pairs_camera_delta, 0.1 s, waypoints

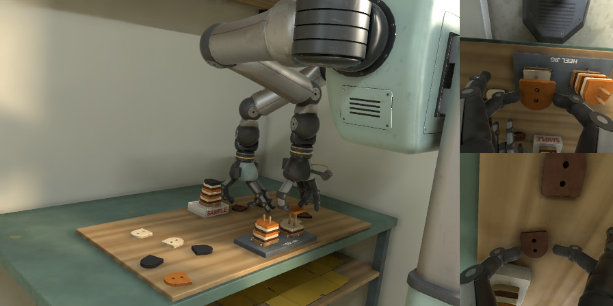R 33 168 1394, -9 98 18, 91 16 -39, 45, tips 0 -32 129, 23 102 129, 0 31 130, -23 103 129. L 174 152 1175, -10 97 20, -72 8 -69, 45, tips 0 33 129, 23 -78 145, 0 -30 131, -23 -87 141. Base. Camera 444, 10 -98 -18

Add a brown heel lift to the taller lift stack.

R: position x=+0 y=+0 z=+0 rotation rx=-0.2 ry=+0.6 rz=+0.3 grip=+1 thumb thumb_x=+0 thumb_y=+0 thumb_z=+0 index index_x=+0 index_y=-1 index_z=+1 middle middle_x=+0 middle_y=+0 middle_z=+0 ring ring_x=+0 ring_y=+0 ring_z=+1 | L: position x=-1 y=+6 z=+2 rotation rx=-0.1 ry=-0.5 rz=-0.1 grip=-15 thumb thumb_x=+0 thumb_y=-10 thumb_z=-4 index index_x=+0 index_y=-2 index_z=-1 middle middle_x=+0 middle_y=+16 middle_z=-6 ring ring_x=+0 ring_y=-2 ring_z=-1 | base forward=+0 left=+0 turn_left=+0.0
